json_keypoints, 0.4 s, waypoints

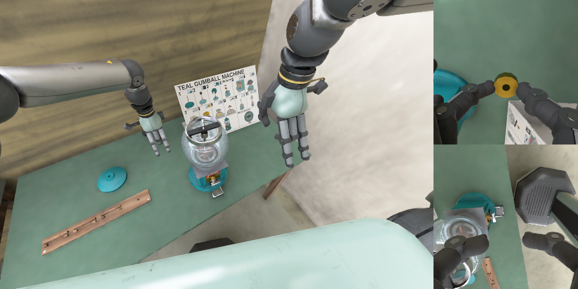R 380 -203 407, 1 0 -100, -97 -24 -1, 33, tips 0 -26 129, 23 98 133, 0 24 131, -23 100 132. L 618 163 171, 0 -1 -100, 97 26 -1, 21, tips 0 20 144, 23 -79 145, 0 -18 146, -23 -79 145. Base. Camera 126 -13 726, 59 -10 -80, -17 -99 0
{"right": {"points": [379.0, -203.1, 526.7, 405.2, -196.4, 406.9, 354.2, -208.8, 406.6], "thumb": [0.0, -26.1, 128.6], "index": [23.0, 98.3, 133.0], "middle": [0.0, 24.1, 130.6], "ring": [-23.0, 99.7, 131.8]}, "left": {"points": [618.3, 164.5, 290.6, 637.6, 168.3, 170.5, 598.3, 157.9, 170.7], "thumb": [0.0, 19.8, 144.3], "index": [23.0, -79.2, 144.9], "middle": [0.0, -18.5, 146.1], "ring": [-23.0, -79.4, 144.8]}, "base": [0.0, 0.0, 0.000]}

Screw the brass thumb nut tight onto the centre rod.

{"right": {"points": [378.6, -203.2, 526.8, 404.8, -196.5, 407.0, 353.8, -208.9, 406.7], "thumb": [0.0, -25.8, 128.5], "index": [23.0, 102.5, 128.9], "middle": [0.0, 24.3, 130.5], "ring": [-23.0, 104.0, 127.6]}, "left": {"points": [600.3, 135.4, 435.7, 612.4, 132.8, 315.7, 586.4, 135.5, 315.8], "thumb": [0.0, 5.2, 139.5], "index": [23.0, -78.9, 145.1], "middle": [0.0, 3.0, 137.2], "ring": [-23.0, -79.2, 144.9]}, "base": [0.2, 0.2, 0.000]}
